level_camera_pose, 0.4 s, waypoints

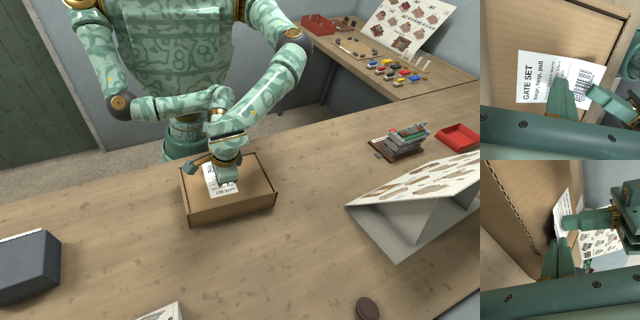R -42 531 470, -2 40 -92, 13 -91 -40, 0. L -26 534 417, -9 96 25, -30 -26 92, 0. Base. Camera 624, 4 74 67, 100 -6 0
R489633368498540408513409460000 L494634354491596525470474592000 B500500500

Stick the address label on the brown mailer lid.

R489633368498541409513410459000 L494635354490597524469474592000
